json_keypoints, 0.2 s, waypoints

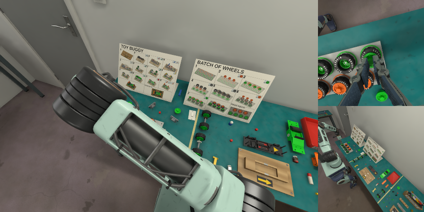R 266 535 75, -1 1 -100, -2 100 1, 12. Base. Camera -13 160 766, 53 20 -82, 35 -94 0
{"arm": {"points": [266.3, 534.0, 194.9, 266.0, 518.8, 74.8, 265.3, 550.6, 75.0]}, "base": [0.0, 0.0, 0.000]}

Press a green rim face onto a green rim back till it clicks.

{"arm": {"points": [266.5, 532.9, 187.9, 266.3, 520.3, 67.8, 265.7, 547.3, 68.0]}, "base": [0.0, -0.7, 0.000]}
